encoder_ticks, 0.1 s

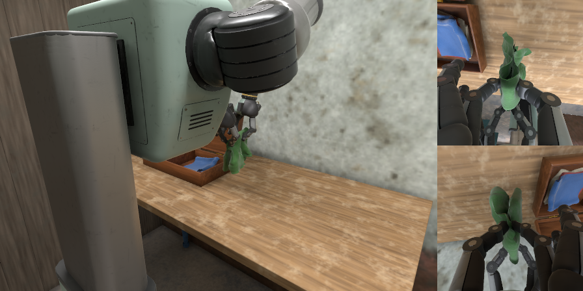R joints 108 -10 -109 106 -69 -12 114, 448 127 211, 39 9 -92, -3 100 8, 0, tips 0 -10 146, 23 80 145, 0 7 148, -23 78 145. L joints 109 15 -122 87 -74 27 -113, 529 129 210, -18 9 -98, -2 -100 -9, 0, tips 0 10 143, 23 -78 145, 0 -7 144, -23 -77 145. Torso joints 847. Base. Camera -291 -475 520, 71 63 -32, 66 -75 -2
3278,1935,803,3249,1267,1914,3350,0,0,-10,146,23,80,145,0,7,148,-23,78,145,3287,2221,660,3037,1211,2358,758,0,0,10,143,23,-78,145,0,-7,144,-23,-77,145,847,0,0,2048

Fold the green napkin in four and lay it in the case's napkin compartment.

3274,1917,808,3224,1270,1912,3343,0,0,3,140,23,79,145,0,-12,139,-23,78,145,3293,2237,652,3045,1208,2352,747,0,0,-6,135,23,-78,145,0,16,131,-23,-77,145,847,0,0,2048
